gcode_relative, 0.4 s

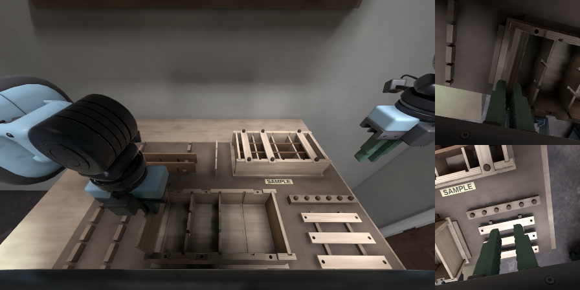R 394 -356 1108, 0 0 -100, 0 -100 0, 18. L 295 144 1052, 0 0 -100, -1 -100 0, 7. Base. Head 0 45. Camera 168 0 1369, 71 0 -71, 0 -100 0

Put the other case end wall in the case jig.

T2 G91 G1 X0.8 Y0.3 Z-4.8 A0.0 B0.0 C0.0 S0.0
